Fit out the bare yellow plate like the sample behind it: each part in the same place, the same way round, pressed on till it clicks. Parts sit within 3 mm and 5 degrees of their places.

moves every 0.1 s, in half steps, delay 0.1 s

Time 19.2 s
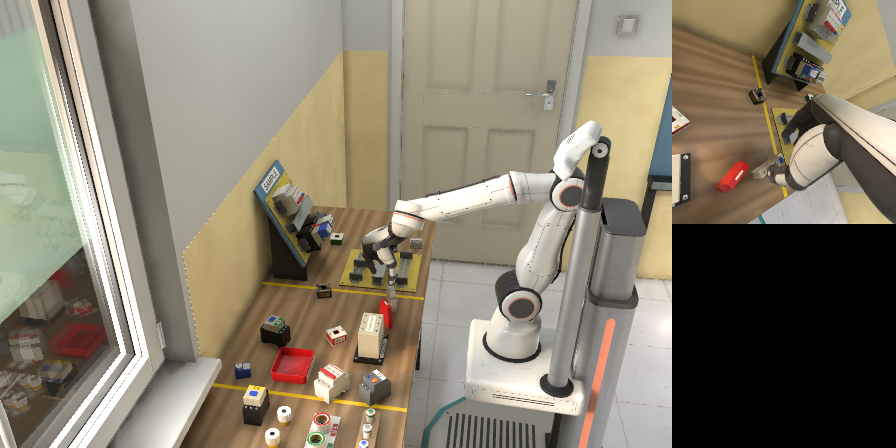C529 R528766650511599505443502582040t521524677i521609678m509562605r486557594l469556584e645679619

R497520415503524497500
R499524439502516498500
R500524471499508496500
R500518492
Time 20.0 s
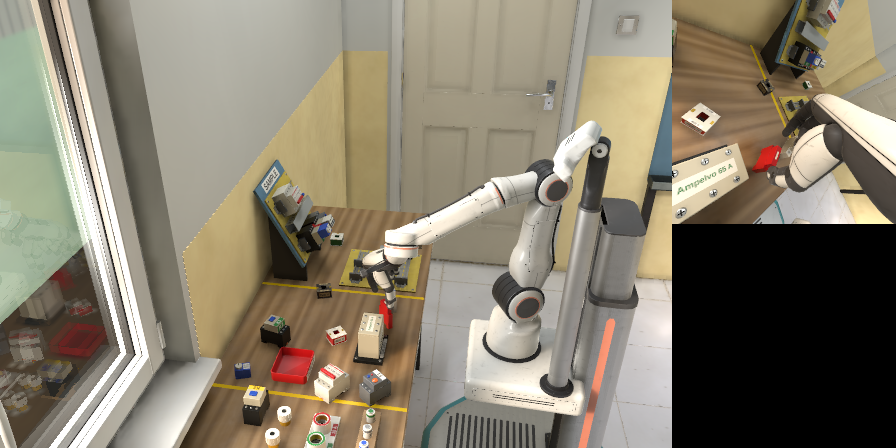C529 R527772634514599507457500590044t521521676i522612678m509562605r486557594l469556584e633676622

hold
hold
hold
R508512506500502500500t500504500i499498500
R513524511t500507500i499495500
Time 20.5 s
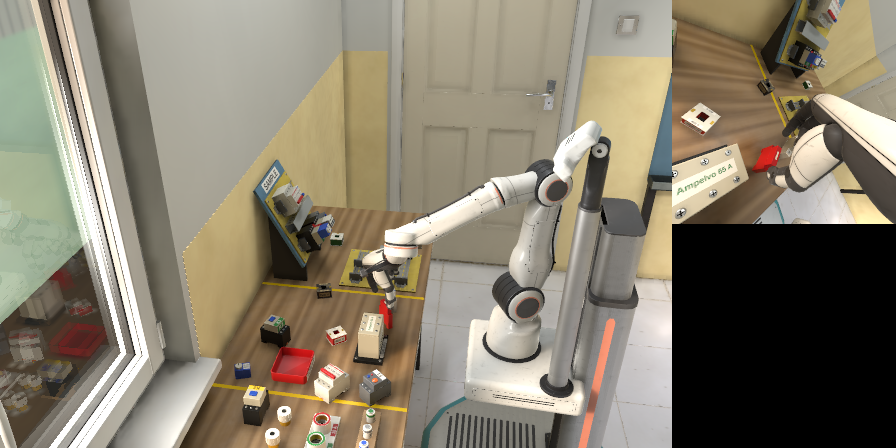C529 R527772634514599507457500590044t521521676i522612678m509562605r486557594l469556584e633676622

R512532510500502500500i500495500
R508532506t500505500i500495500
R505530505t500504500i500495500
R505520503t500504500
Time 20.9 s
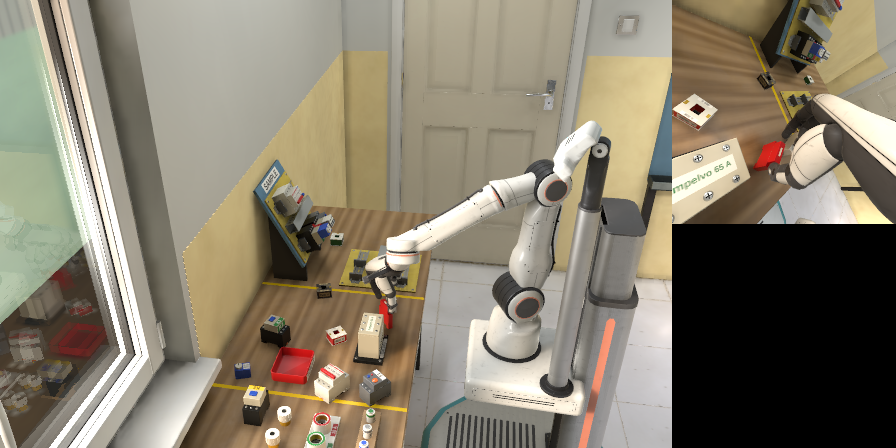C529 R529779636515599507459500591034t521529677i521606678m509562605r486557594l469556584e633676622

R502510502t500504500i500496500
R502504502t500504500i500496500
Rt500504500i500496500
R500500500t500504500i500496500
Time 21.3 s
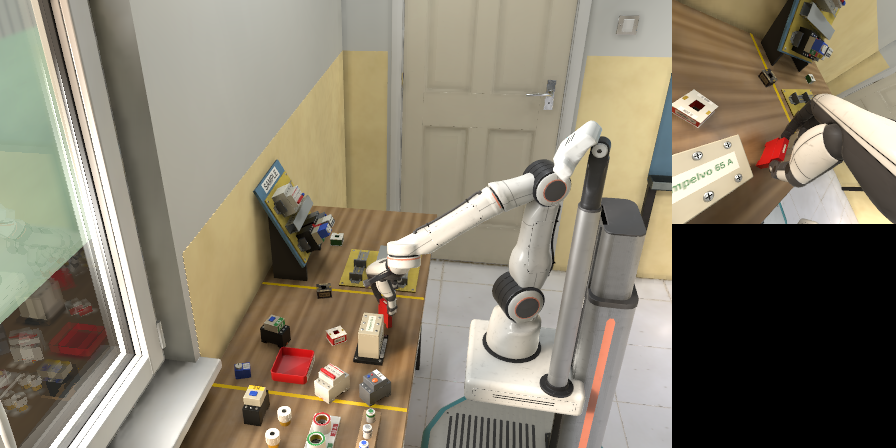C529 R530782636514599507459500591027t521533677i521602678m509562605r486557594l469556584e632676622

Rt500504500i500496500
Rt501504500i500495500
Rt501499500i500495500
Rt501505499i501495499r500500499
R502496502t501514497i501487497m500500496r500500496l501500497
